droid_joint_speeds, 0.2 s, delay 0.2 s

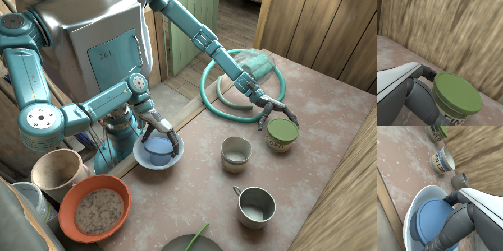R joints 80 27 -101 121 27 -95 76, 440 -97 863, 9 -33 -94, 96 28 0, 96, tips 13 -14 122, 20 112 121, 3 108 125. L joints 42 32 -41 67 1 -16 121, 703 258 851, 63 -65 -42, -72 -69 0, 96, tips 15 21 118, 21 -111 121, 4 -113 122. Torso joints 293. Camera 854 -403 1546, -44 49 -75, 74 67 0

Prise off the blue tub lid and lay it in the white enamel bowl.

[0.05, 0.01, 0.06, 0.03, 0.08, -0.03, -0.04, 0.00, 0.006, -0.061, -0.055, 0.003, 0.054, -0.060, 0.001, 0.032, -0.027, 0.03, -0.10, 0.03, -0.13, -0.05, 0.05, -0.02, 0.00, 0.000, -0.009, 0.004, 0.000, 0.000, 0.000, 0.000, 0.014, 0.000, 0.000]
